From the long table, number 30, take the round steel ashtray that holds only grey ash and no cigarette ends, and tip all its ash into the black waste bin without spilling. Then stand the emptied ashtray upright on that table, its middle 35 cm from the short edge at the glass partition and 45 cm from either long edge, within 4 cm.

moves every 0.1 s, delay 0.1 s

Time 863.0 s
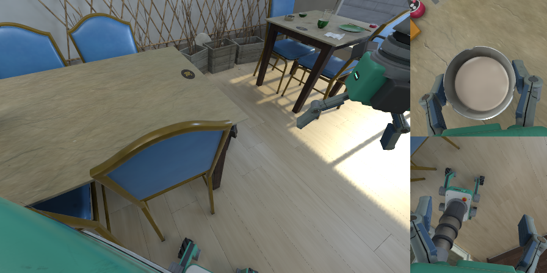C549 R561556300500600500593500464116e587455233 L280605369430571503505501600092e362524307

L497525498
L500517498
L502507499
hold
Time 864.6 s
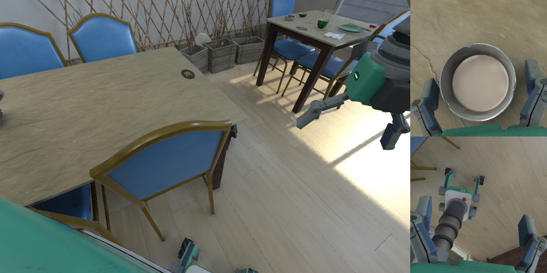C549 R561556300500600500593500464116e587455233 L277618369429571503505500600116e364538311

L513474497
L516468497e502467498
L521462497e511458504
L525457496e516453504
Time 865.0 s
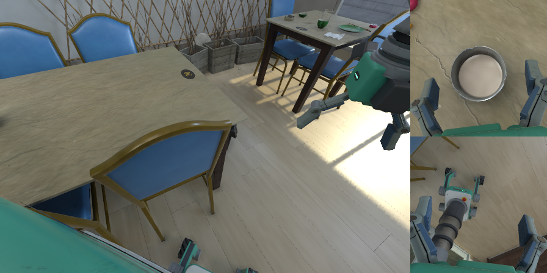C549 R562556300500600500593500464116e587455233 L282608369429571504505500600115e364526309

L525458496
L522464496
L516474497
L511482498
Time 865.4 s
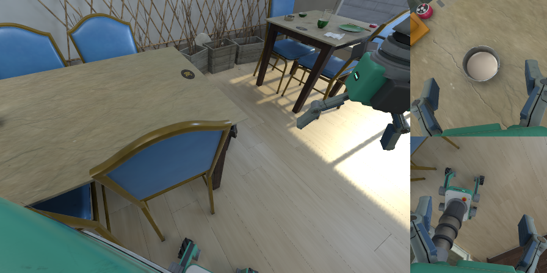C549 R561556300500600500593500464116e587455233 L291592368429571504505500600115e370506309

L506491498
L503495499
hold
hold
hold
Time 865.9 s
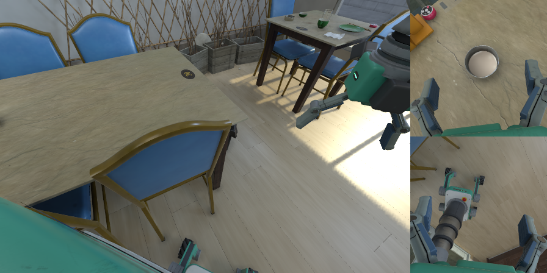C549 R561556301500600500593500464116e586455233 L293589368429571503505500600115e372501308

hold
L502497498
hold
hold
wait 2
